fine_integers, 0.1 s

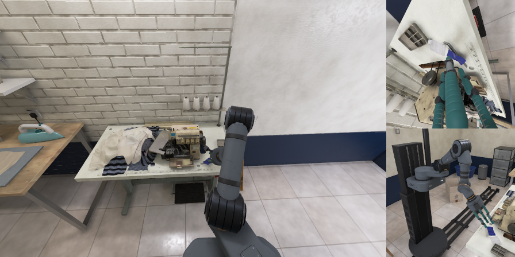R 638 29 827, 59 14 -79, -77 -18 -61, 44. Base. Camera 25 167 1596, 77 -2 -64, -2 -100 0
63816,2878,82710,-20141,16012,-5403,4361,0,0,0

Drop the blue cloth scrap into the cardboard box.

65466,3415,81326,-20139,16011,-5399,4361,-1,-2,0
